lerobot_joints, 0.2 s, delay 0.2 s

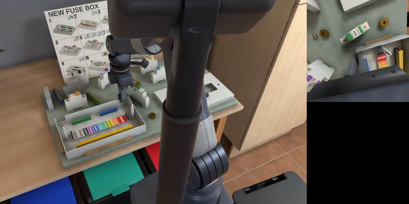R joints -13 31 91 -1 59 98, 481 94 74, 0 -1 -100, -100 -9 0, 9. Torso joints 523. Camera -290 292 806, 66 -28 -70, -36 -93 3
{"j1.pos": -12.8, "j2.pos": 30.5, "j3.pos": 90.6, "j4.pos": -0.6, "j5.pos": 59.0, "j6.pos": 97.9, "grip.pos": 8, "t1.pos": 523.2}

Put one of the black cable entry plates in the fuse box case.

{"j1.pos": -12.8, "j2.pos": 30.8, "j3.pos": 90.6, "j4.pos": -0.6, "j5.pos": 58.7, "j6.pos": 97.4, "grip.pos": 0, "t1.pos": 523.2}
